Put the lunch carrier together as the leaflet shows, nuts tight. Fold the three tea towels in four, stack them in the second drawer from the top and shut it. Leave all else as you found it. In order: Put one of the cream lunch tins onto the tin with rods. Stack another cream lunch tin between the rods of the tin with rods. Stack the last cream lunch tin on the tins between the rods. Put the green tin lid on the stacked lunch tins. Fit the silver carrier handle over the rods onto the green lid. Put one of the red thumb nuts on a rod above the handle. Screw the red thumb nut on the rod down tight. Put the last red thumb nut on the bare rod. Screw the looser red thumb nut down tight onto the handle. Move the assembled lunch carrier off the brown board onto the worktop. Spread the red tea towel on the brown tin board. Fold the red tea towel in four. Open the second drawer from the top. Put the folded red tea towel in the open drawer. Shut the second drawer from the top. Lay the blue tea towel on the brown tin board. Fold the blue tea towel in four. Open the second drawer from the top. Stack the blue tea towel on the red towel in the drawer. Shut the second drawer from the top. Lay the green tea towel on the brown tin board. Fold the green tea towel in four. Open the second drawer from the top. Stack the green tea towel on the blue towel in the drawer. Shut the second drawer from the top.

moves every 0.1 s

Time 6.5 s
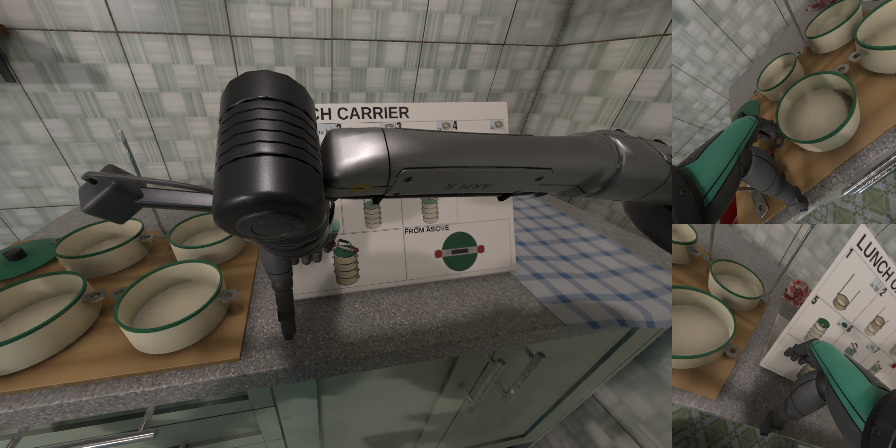C529 R481555307500600500492500600096t515488623i521606624m504606625r487607622l472604602e568515294 L376567286500600499509499400096t515512623i521394624m504394625r487393622l472396602e383576203 E495516

hold
hold
hold
hold
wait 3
E490502
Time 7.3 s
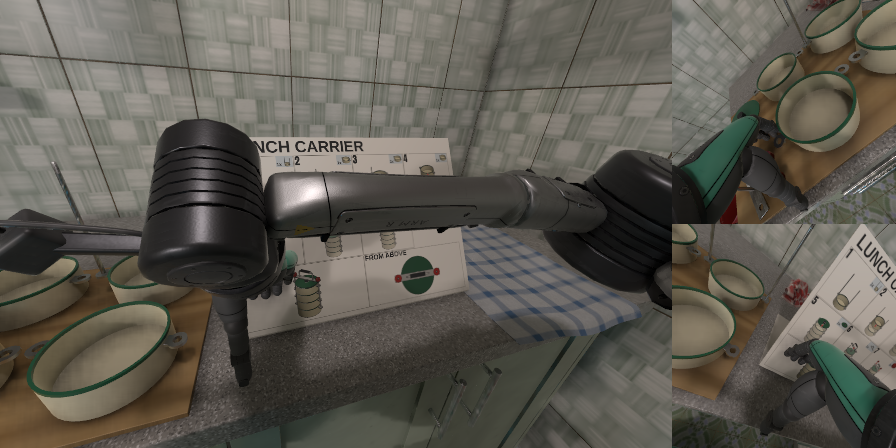C526 R474557305500600500483500599096t515488623i521606624m504606625r487607622l472604602e562516299 L372568275500600499517499402096t515512623i521394624m504394625r487393622l472396602e385578192 E490512

E466505
E432509
E400513
E379516
E375517
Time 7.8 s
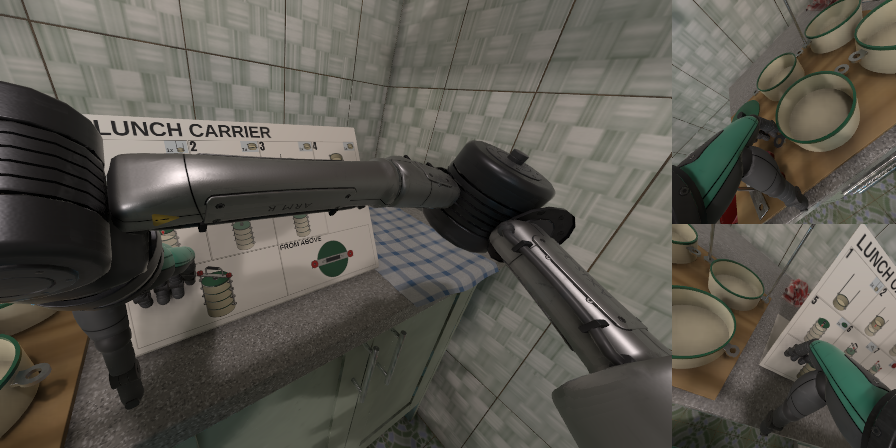C526 R448557293500600500450500587096t515488623i521606624m504606625r487607622l472604602e532516318 L363568229500600499550499414096t515512623i521394624m504394625r487393622l472396602e404578156 E469515

E389515
E419511
hold
hold
hold
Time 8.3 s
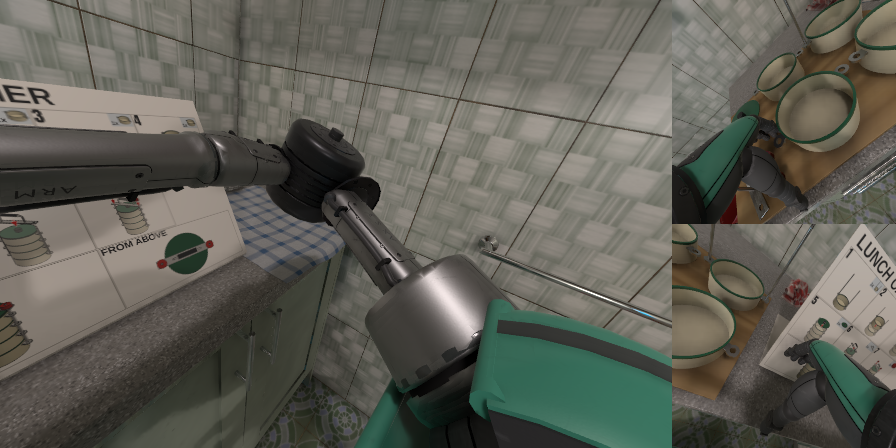C525 R427557268500600500420500559096t515488623i521606624m504606625r487607622l472604602e494517325 L373568176500600499581499441096t515512623i521394624m504394625r487393622l472396602e441578126 E446518

hold
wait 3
E505500
E523498
E550496
E582494
